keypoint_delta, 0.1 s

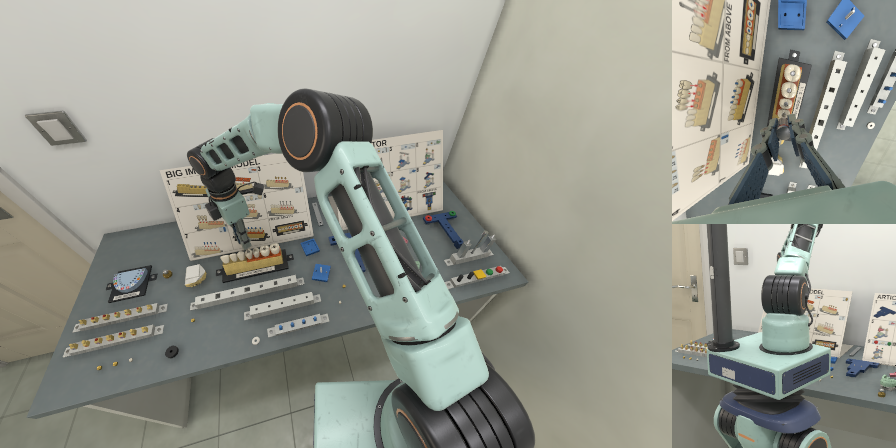R -272 607 485, -1 100 -1, 66 0 -75, 16. Base. Camera 741, 0 74 67, 100 0 0

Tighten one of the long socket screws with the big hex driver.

R498501500521500493483500507 B500500500
